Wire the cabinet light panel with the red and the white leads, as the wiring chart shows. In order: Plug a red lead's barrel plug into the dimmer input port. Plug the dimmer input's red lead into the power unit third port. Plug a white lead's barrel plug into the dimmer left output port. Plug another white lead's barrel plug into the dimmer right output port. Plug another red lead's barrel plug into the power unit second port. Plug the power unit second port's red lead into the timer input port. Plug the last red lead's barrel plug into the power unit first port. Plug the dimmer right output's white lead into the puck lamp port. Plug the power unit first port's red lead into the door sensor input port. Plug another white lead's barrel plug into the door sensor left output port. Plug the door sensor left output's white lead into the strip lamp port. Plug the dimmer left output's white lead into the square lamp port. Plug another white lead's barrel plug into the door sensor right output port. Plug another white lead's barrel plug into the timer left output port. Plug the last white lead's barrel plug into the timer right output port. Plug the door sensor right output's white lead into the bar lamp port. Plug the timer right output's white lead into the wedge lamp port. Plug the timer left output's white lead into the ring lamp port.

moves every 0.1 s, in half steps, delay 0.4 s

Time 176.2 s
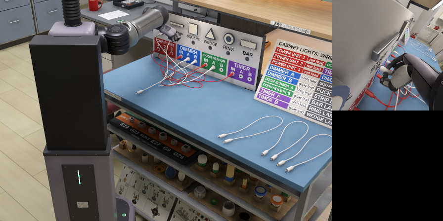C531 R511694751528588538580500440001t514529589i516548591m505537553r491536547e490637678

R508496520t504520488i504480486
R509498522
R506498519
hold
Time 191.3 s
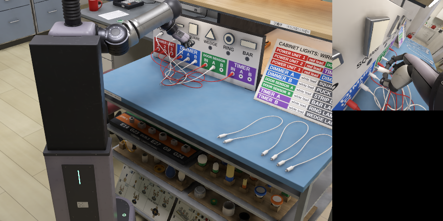C531 R527694730528589535578500437002t514528590i519547591m505538553r491537547e504624662

hold
hold
Rt503510495
hold
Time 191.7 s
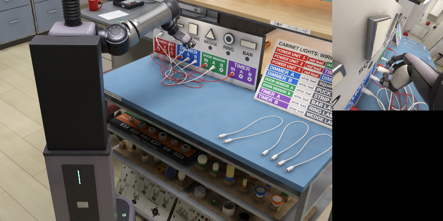C531 R530695731534588534571500430002t514528590i519547591m505538553r491537547e502625665

hold
R500496506
R501496510
R504496513
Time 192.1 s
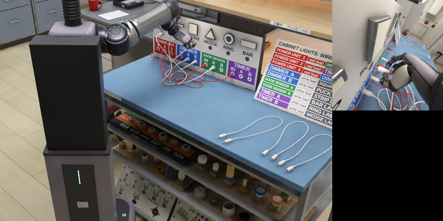C531 R530695731535587535570500429002t514528590i519547591m505538553r491537547e501625665

R505496512501500499500
R501494510503498497500
R497490508504496496500
R495490507t504511495i499490493
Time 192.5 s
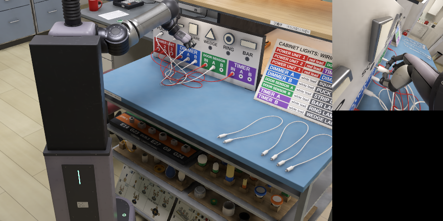C531 R531695732535587534570500429002t515528590i519547591m505538553r491537547e501626666

Rt504513494i500488492
Rt502516492i500485491
Rt502518490i502484489
Rt503520488i504482487
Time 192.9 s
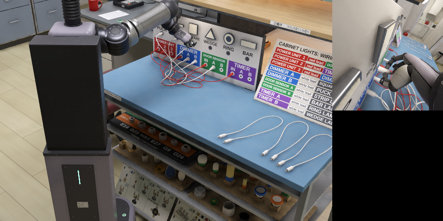C531 R531694733536586536571500430002t514528590i518547591m505538553r491537547e500626667

Rt503521487i504481486
R500498503501500499500
R500498506504498496500t504521487
R501498510507496493500
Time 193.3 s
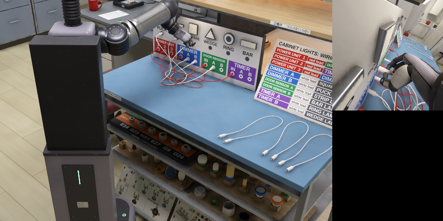C531 R531694734536586537572500430002t514528590i516547591m505538553r491537547e500625667

R502498514509492492500
R505496517507492493500
R506496519i505480485
R508496520
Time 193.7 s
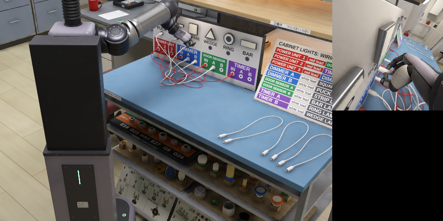C531 R531694734536585538572500430001t513529590i516547591m505538553r491537547e500626667

R508498523
R508498523
R505498520
R502496517
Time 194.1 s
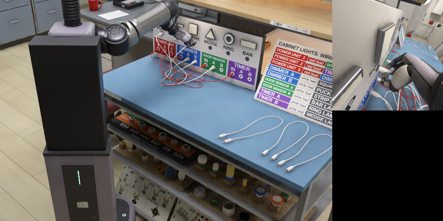C531 R532694735538583542574500433001t513529590i515547592m505538553r491537547e500626667

R500496511
R497498508
R494498503
R492498500
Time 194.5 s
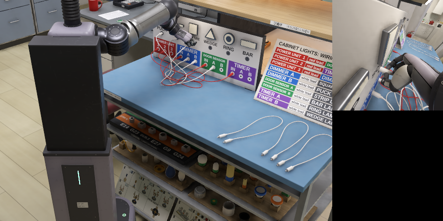C531 R532694736538583542574500433001t512529589i515547592m505538553r491537547e499626668

hold
hold
hold
hold
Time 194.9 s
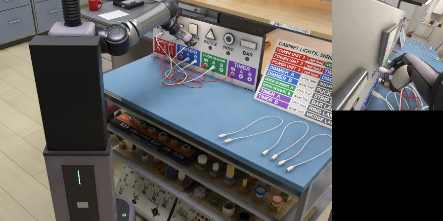C531 R532694736538582542574500433001t512529589i515547592m505538553r491537547e500626667

R497498500
hold
hold
hold
R497498500
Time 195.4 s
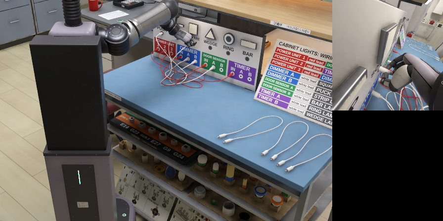C531 R532694736538582542574500433001t513529590i515547592m505538553r491537547e500625667

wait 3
Rt504521487
Rt503515492i503485490m500499502r500499502
Rt502503499i501498497m500498506r500499504
Rt501494501i499508499m500499506r500498507
Rt501492502i498510500m500499507
Rt501492502i498510500m500500505r500499505
Rt500496500i499505500r500499504
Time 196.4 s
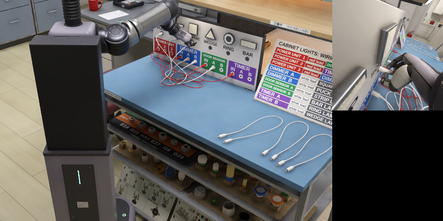C531 R532694736538582542574500433001t513529590i515547592m505538553r491537547e500625666

Rt500499499i500501500r500499504
R500498494i500499500m500501502
R497490479
R495482459500498500500i500499500
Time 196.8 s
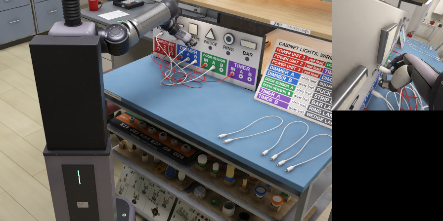C531 R532694736538582542574500433011t514523591i514556592m505536560r491534554e500625666

R496480433499488499500
R499486416499476496500r500500499
R501494409497464494500m500500499r500500498
R502500411498454491500
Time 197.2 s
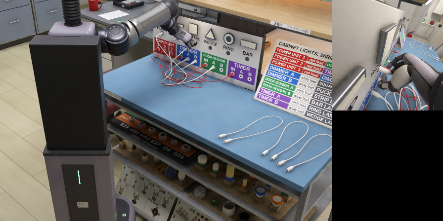C531 R532694735538582542574500433013t514522590i514558592m505537563r491533557e501625666

R502504422498452491500e574602344
R500506441498460491500e557676349
R489510461499468493500e526706381
R487508474502476493500
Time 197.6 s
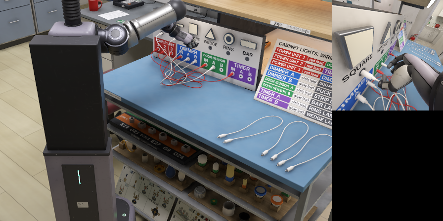C531 R532691723535582545581498442013t514522590i514557592m505537563r491533557e510623652

R493506474500480492500
R501502469500484492500
R506502468500484492500
R506502465500480492500
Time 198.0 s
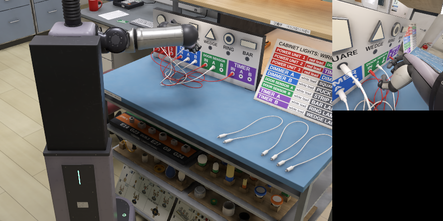C531 R533692713526581552593494463013t514522590i514557592m505537562r491533556e520645628

R505508449502466490500
R506512427502450485500
R508512405505438482500
R510510393508432479500e417492313
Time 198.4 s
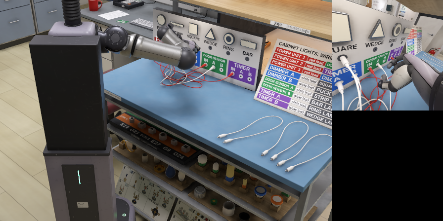C531 R531693709523580555596491474013t514522590i514557592m505537562r491533556e518662618

R511510391509430481500e426428326
R509514394508428482500e439382355
R507516396505426487500
R506518397503424492500
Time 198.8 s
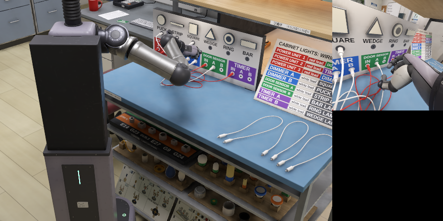C531 R532695699513579560599485498013t514522590i514557592m505537562r491533556e510671598

R506516397502424496500
R507516398501424499500
R504518401496424501500
R501520401490424501500e531416545
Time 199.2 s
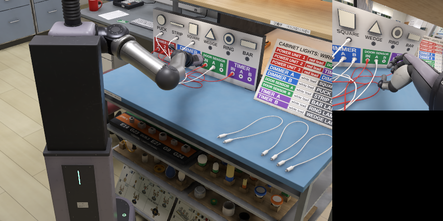C531 R533698681496576565590475535013t514522590i514557592m505537562r491533556e499657572

R500522402484426501500e536438554
R498522404482426501500e539460557
R497524408479428498500
R497524411478428496500
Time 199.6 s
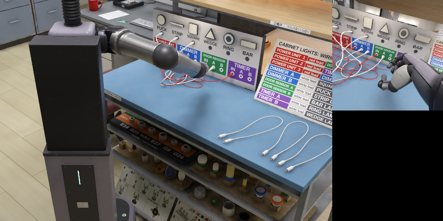C531 R534701664471576558567472569013t514522590i514557592m505537562r491533556e499635570

R494526413476428492500
R492526415476428489500
R489528417479428486500
R488528419481428485500
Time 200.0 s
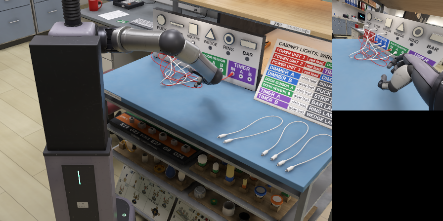C531 R534704648452581535533480592013t514522590i514557592m505537562r491533556e504626578

R486528426485434487500
R483526434489440488500
R481526444493456493500
R479524451496472496500
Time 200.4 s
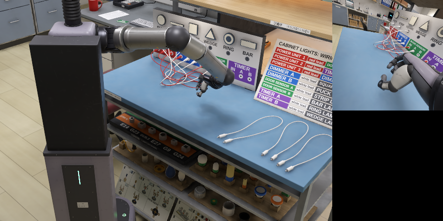C531 R533709632449586504493491599013t514522590i514557592m505537562r491533556e509626585

R484518468
hold
R494502497
hold
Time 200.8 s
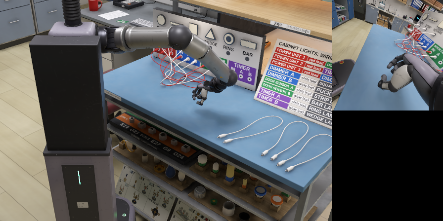C531 R531714620458589482459499591013t514522590i514557592m505537562r491533556e511626588

hold
hold
hold
R498498504
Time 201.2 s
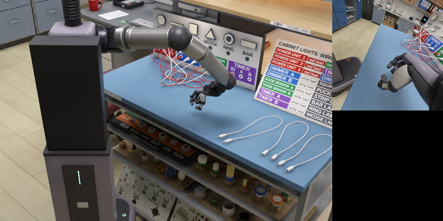C531 R530716615460589479454500589013t514522590i514557592m505537562r491533556e510627587

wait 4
B496495500
B487487500
B477476500
B469467499
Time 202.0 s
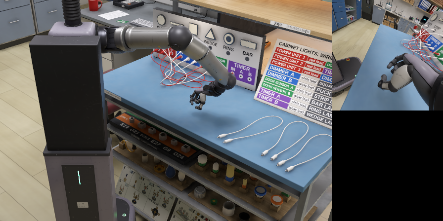C531 R530716616460589479454500589013t514522590i514557592m505537562r491533556e510627588

B463460499
B458456499
B456455500
B458456500
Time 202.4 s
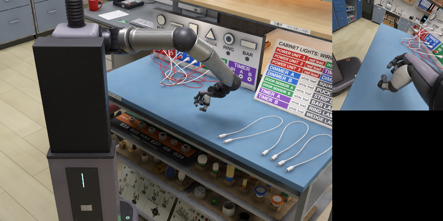C531 R536716610460589479454501589013t514522590i514557592m505537562r491533556e516627583

R496498501 B462460499
B468466499
B476474499
B485484500
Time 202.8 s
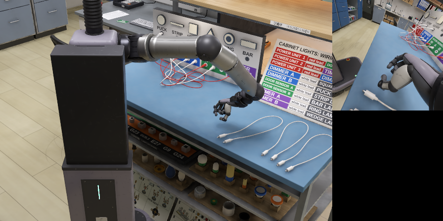C531 R556716592459589479455500589013t514522590i514557592m505537562r491533556e534627566

hold
hold
hold
hold
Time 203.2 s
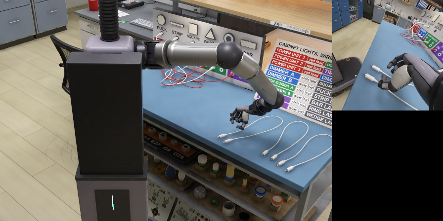C531 R569716579459589479455500589013t514522590i514557592m505537562r491533556e549627552

hold
hold
hold
hold
